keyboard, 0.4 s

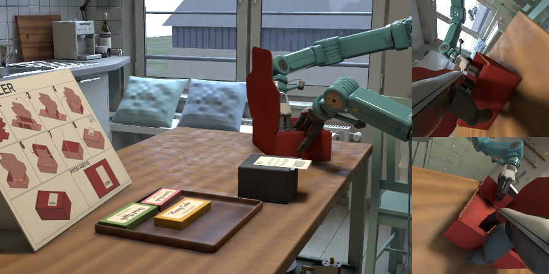R 231 384 1761, 0 100 4, 2 4 -100, 51, tips 15 14 125, 21 80 125, 4 80 125. L 247 357 1559, -41 90 17, 11 23 -97, 25, tips 16 -23 124, 20 -63 125, 4 -64 124. Base. Camera 1253, 0 21 98, 100 0 0

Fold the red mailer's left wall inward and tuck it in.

R> x1 L> d2 f8 s3 k1 e1 j10 x23 thumb 0 -3 0 index 0 3 -1 middle 0 1 0
